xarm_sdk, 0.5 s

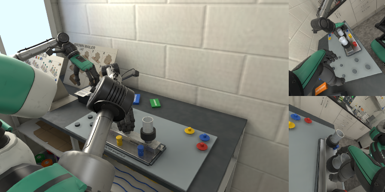R 496 40 96, 1 0 -100, -47 -88 0, 71, tips 14 4 124, 22 89 126, 4 90 125, -13 90 122, -28 95 107. L 530 316 187, 1 1 -100, -20 98 0, 70, tips 15 -4 125, 21 -89 125, 4 -90 126, -13 -90 122, -27 -90 109. Base. Camera -6 -434 564, 71 54 -45, 59 -80 -2
right.set_servo_cartesian([495.8, 40.0, 96.2, 180.0, -0.4, -28.3])
right.set_gripper_position(624)
right.move_thumb(14.1, 4.2, 124.1)
right.move_index(21.5, 89.4, 125.7)
right.move_middle(3.8, 89.9, 124.8)
right.move_ring(-12.8, 90.1, 121.9)
right.move_little(-27.9, 94.8, 107.1)
left.set_servo_cartesian([530.1, 315.9, 186.9, 179.8, 0.6, -168.5])
left.set_gripper_position(622)
left.move_thumb(15.2, -4.0, 124.6)
left.move_index(20.8, -89.2, 125.5)
left.move_middle(3.8, -89.5, 125.6)
left.move_ring(-12.7, -89.7, 121.8)
left.move_little(-27.1, -90.3, 108.8)
base.move(0.0, 0.0, 0.0)

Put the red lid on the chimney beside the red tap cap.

right.set_servo_cartesian([494.7, 40.4, 123.7, 179.8, 0.1, 4.4])
right.set_gripper_position(621)
right.move_thumb(14.2, 4.2, 124.2)
right.move_index(21.5, 89.2, 125.7)
right.move_middle(3.8, 90.0, 124.7)
right.move_ring(-12.8, 90.3, 121.9)
right.move_little(-27.7, 91.7, 108.6)
left.set_servo_cartesian([530.2, 315.9, 186.9, 179.8, 0.6, -168.5])
left.set_gripper_position(617)
left.move_thumb(15.5, -4.6, 124.6)
left.move_index(20.8, -89.9, 125.4)
left.move_middle(3.8, -89.7, 125.6)
left.move_ring(-12.7, -90.4, 121.7)
left.move_little(-27.2, -91.3, 108.8)
base.move(-0.1, 0.0, 0.0)
